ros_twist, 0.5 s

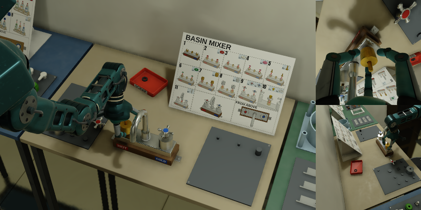R 542 54 93, 27 -5 -96, 91 34 24, 49, tips 0 -32 152, 29 17 152, -28 16 153. Base. Camera -328 -642 1383, 58 37 -73, 54 -84 0

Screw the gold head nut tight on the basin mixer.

twist: {linear: {x: 0.000, y: -0.002, z: 0.001}, angular: {x: 0.00, y: 0.00, z: 1.51}}
gripper: {position: 0.049}
thumb: {thumb_x: 0.000, thumb_y: 0.000, thumb_z: 0.000}
index: {index_x: 0.000, index_y: 0.000, index_z: 0.000}
middle: {middle_x: 0.000, middle_y: 0.000, middle_z: 0.000}
cmd_vel: {linear: {x: 0.000, y: 0.000}, angular: {z: 0.000}}
